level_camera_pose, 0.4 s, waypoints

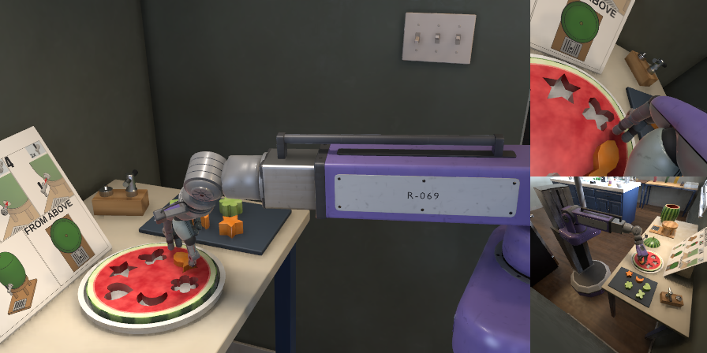R -176 584 928, 2 100 3, -56 -1 83, 60, tips 15 8 122, 23 83 123, 6 83 123, -8 30 74, -19 32 67. Base. Camera 638, -1 42 91, 100 2 0
R456646482502600503444499583060t500500500i500500500m500500500r500500500l500500500 B500500500

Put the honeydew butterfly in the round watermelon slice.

R456639499502600502466499594050t501508499i500496500m500496499r500501502l501500502
